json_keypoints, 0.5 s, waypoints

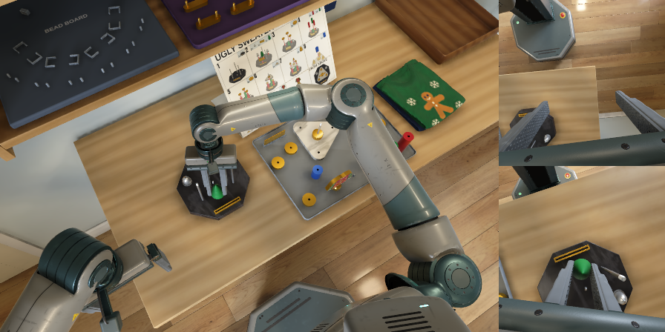R 573 32 88, -24 13 -96, 52 86 -1, 31. L 405 299 311, 0 0 -100, 0 100 0, 128. Base. Camera 204 151 1054, 36 -22 -91, -55 -84 -1
{"right": {"points": [601.8, 16.8, 203.6, 560.2, 9.9, 88.4, 586.7, 53.9, 87.6]}, "left": {"points": [405.0, 299.3, 431.4, 404.8, 373.3, 311.4, 405.0, 225.3, 311.4]}, "base": [0.0, 0.0, 0.000]}

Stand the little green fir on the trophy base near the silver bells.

{"right": {"points": [650.4, 6.5, 191.6, 618.1, 13.7, 75.8, 628.5, 30.8, 75.7]}, "left": {"points": [405.3, 298.0, 431.6, 405.0, 372.1, 311.6, 405.2, 224.1, 311.6]}, "base": [0.0, -0.2, 0.000]}
